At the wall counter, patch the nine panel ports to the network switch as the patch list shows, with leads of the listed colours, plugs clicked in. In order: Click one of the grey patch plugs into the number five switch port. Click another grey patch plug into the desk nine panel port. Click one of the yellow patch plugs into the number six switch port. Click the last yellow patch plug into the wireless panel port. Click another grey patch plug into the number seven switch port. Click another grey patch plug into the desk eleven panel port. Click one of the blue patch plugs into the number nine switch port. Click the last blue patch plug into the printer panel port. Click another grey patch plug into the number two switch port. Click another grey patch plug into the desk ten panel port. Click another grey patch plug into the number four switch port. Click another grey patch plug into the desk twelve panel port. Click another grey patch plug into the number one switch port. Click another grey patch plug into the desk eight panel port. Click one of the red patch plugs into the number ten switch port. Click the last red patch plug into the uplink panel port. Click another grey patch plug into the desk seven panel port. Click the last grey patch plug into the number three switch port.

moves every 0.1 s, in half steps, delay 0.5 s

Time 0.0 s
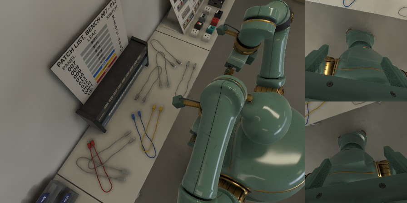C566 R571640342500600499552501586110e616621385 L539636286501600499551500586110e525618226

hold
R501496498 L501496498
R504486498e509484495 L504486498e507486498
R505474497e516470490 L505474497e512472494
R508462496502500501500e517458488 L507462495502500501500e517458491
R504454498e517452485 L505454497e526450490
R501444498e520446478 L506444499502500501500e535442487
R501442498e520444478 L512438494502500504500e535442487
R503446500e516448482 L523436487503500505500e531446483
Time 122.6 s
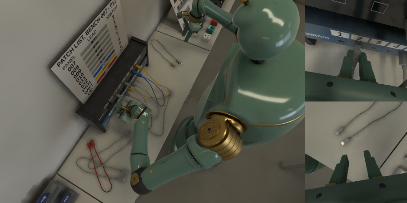C566 R549708445477597493471500596033e625688441 L455731339438571533547500588014e493678250

L483500509
hold
L491500505
L502500501
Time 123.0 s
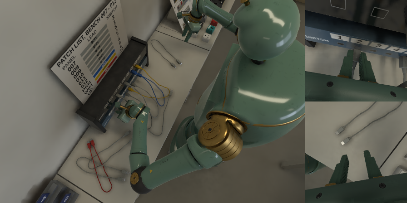C566 R549707445477597493471500596033e625688441 L453730339438571533547500588014e493678250

L506500499
L506500499
L506500499
hold
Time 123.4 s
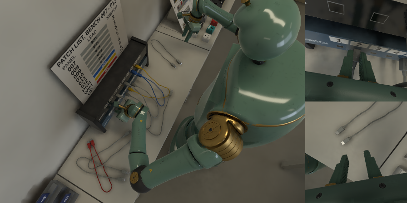C566 R549707444477597493471500596033e625688441 L452730340438571533547500588014e492678251

hold
L501498498500500500500
hold
hold
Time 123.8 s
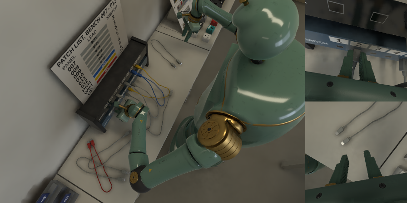C566 R549708445477597493471500596033e625688441 L452730340437570533547501588014e492678251

hold
hold
L501498498
hold
hold
L501498498500500500511
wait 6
L520490490
L546478477
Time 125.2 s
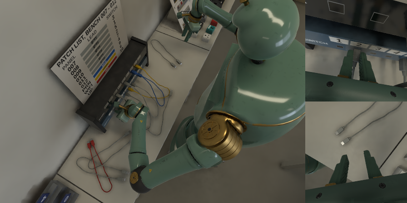C566 R549708445477597493471500596033e625688441 L452730340437570533547500588016e493678251

L563468468500500500503
L567462466
L564446474500504500500
L555430488500508500500e496474476
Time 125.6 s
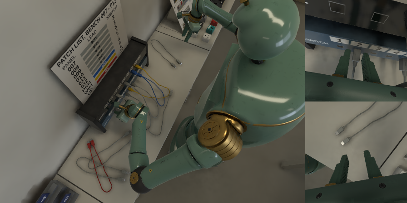C566 R549708445477597493471500596033e625688441 L453730340437570533547500588025e493678251

L543418511498518499500
L530418533498530499500
L525440545498538499500
L529466548500540500500
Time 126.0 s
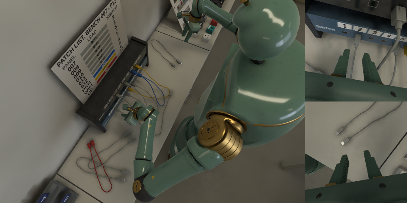C566 R549708445477597493471500596033e625688441 L465723333438570534548500588028e495677244

L533492546500540500500
L537506544501538498500
L541514542501538498500
L545516540500540500500
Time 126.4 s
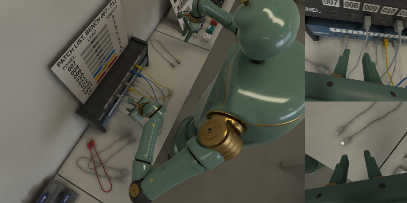C566 R549708445477597493471500596033e625688441 L473707337444571543561500579028e493671242

L546520539500540500500
L548522535500540500500
L554526535501540498500
L557528534501540498500e492504519
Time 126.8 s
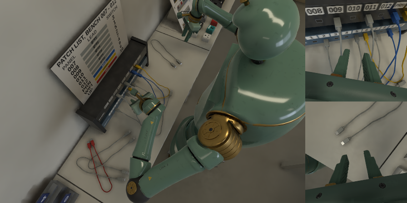C566 R549708445477597493471500596033e625688441 L480706346458571557580500559028e491669244

L561530533500540500500e491504524
L563530529500540500500
L567528528500540500500
L569528526498538499500
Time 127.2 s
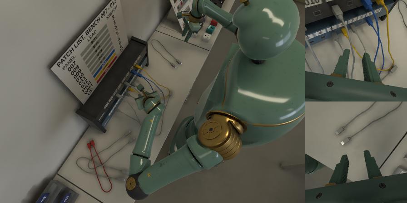C566 R549708445477597493471500596033e625688441 L490710354475571566594501534028e490671246

L570530524498538499500
L573532524501540498500
L577534522501540498500
L576540519500538500500
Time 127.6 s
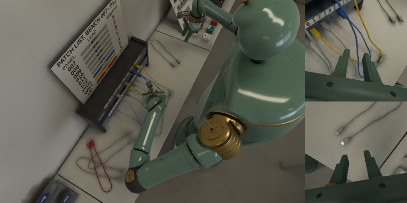C566 R549708445477597493471500596033e625688441 L503717361495571571600500506028e489672251

L554560512500526500500
L525578504
L506560499
L500526497
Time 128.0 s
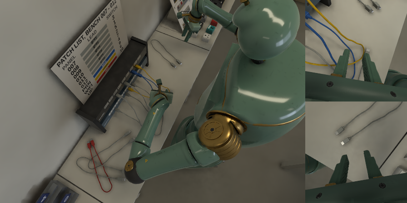C566 R549708445477597493471500596033e625688441 L518723366515570569598500478028e488674258

hold
hold
hold
hold
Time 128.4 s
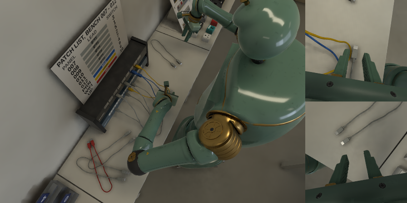C566 R549708445477597493471500596033e625688441 L527736368525571566593500464028e489679265

L507514511
L514530521
L514536521
L507532513
L502520504
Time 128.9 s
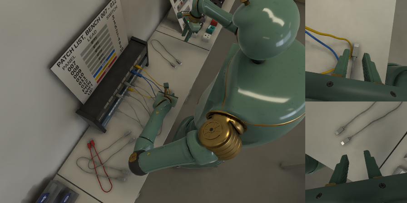C566 R549708445477597493471500596033e625688441 L527738368525570566593500464028e490681265

hold
hold
L501500498499500502472
hold
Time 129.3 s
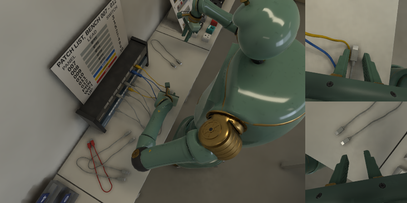C566 R549708445477597493471500596033e625688441 L529743372525570566593500464028e492684269

hold
L500498500
hold
hold
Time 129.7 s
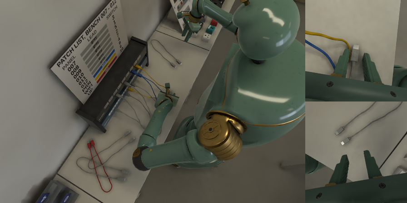C566 R549708445477597493471500596033e625688441 L529745372525570566593500464027e493686270

hold
L500464500
L497428500500498500500
L488406496501490498500
L478408493501482498500
L463426489500474500500e489478476
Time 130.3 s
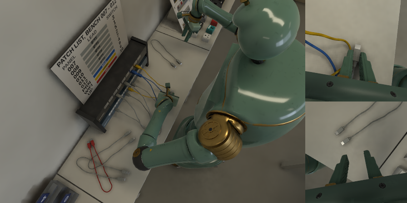C566 R549708445477597493471500596033e625688441 L529745372525571566593500464014e493686270

L451448485500466500500e497488475
L446464485500460500500
L445470482500460500500
L447472484500460500500
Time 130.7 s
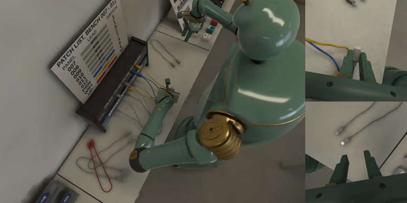C566 R549708445477597493471500596033e625688441 L527731371522571567595500469014e490682268

L447470484502460501500
L447472484502460501500
L445472482500460500500
L448472482500460500500
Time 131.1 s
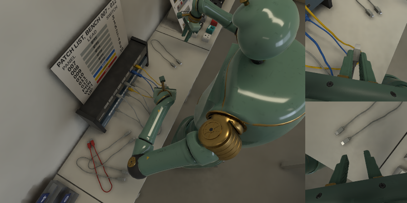C566 R549708445477597493471500596033e625688441 L517721368505571570600500493014e489679262

L447470484499460502500
L447470484499462502500
L447470484500462500500
L447472484502460501500
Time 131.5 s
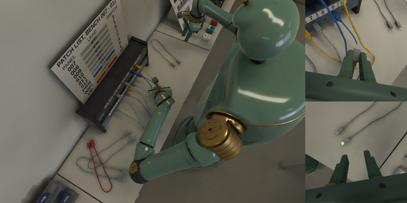C566 R549708445477597493471500596033e625688441 L506715365485571569598500521014e491680258

L447472484500460500500e494500521
L447472484499460502500e491498524
L445470482499460502500
L448472482500460500500
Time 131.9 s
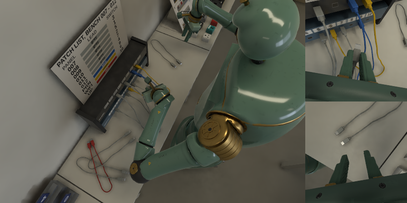C566 R549708445477597493471500596033e625688441 L495709361467571562588500547014e492681259

L450476483500462500500
L453494486499466502500
L459514491499472502500
L464534500500484500500
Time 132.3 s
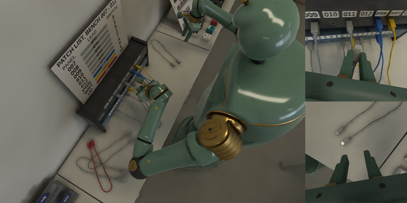C566 R549707445477597493471500596033e625688441 L483703358451571550571500570014e491681262

L471542508
L484528508
L496510502
hold
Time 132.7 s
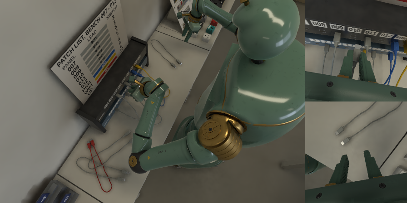C566 R549708445477597493471500596033e625688441 L473700355439571536551500586014e490681267

hold
hold
hold
hold
